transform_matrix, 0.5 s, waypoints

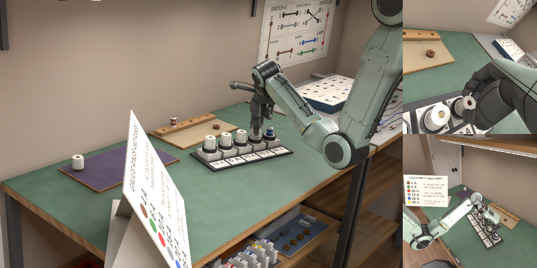R 508 -248 82, 1 -1 -100, 29 -96 1, 23, tips 14 35 148, 32 74 150, 9 79 150, -13 52 67. Base. Camera -129 1282 723, 45 -81 -38, -86 -51 8
matrix: 0.956 0.293 0.011 0.508 0.293 -0.956 -0.006 -0.248 0.009 0.009 -1.000 0.082; gripper: 0.023; thumb: 0.014 0.035 0.148; index: 0.032 0.074 0.150; middle: 0.009 0.079 0.150; ring: -0.013 0.052 0.067
base: 0.000 0.000 0.000

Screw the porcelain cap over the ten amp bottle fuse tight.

matrix: 0.986 -0.164 -0.003 0.505 -0.164 -0.986 -0.007 -0.250 -0.002 0.008 -1.000 0.083; gripper: 0.007; thumb: 0.029 0.062 0.139; index: 0.028 0.061 0.145; middle: 0.008 0.065 0.144; ring: -0.013 0.051 0.068
base: 0.000 0.000 -0.001
